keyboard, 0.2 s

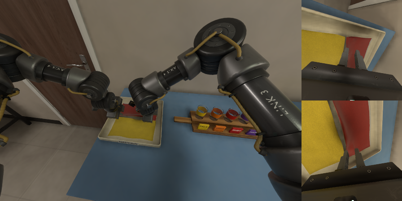R -4 467 377, 6 89 46, 11 -46 88, 20. L -180 467 400, 6 88 46, 11 -47 88, 20. Base. Head 0 43. Camera 1345, 0 68 73, 100 0 0

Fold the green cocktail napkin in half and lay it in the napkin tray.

R> d10 r18 s15 k2 q1 z4 L> d11 r18 s16 k2 z4
